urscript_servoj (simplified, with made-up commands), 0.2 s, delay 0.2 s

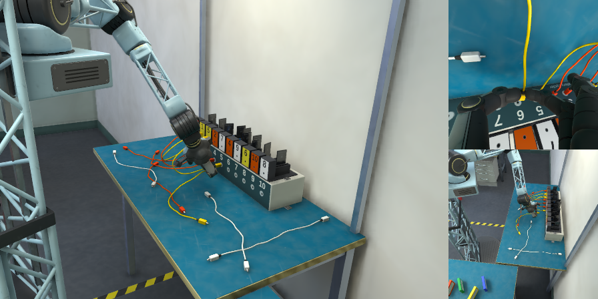R joints -36 90 -37 113 -21 -55 -6, 675 -4 867, 55 7 -83, 28 92 26, 6, tips 0 -16 158, 30 95 176, 0 13 161, -30 94 176. Torso joints 840. Camera -370 -868 1493, 74 56 -37, 61 -79 4
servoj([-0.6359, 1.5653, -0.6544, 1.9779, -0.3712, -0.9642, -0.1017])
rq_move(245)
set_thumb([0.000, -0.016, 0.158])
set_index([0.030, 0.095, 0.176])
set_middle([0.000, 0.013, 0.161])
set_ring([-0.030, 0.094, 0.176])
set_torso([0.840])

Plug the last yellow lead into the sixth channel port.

servoj([-0.6038, 1.6214, -0.6483, 1.9252, -0.3083, -1.0292, -0.1321])
rq_move(255)
set_thumb([0.000, -0.007, 0.153])
set_index([0.030, 0.094, 0.176])
set_middle([0.000, -0.001, 0.153])
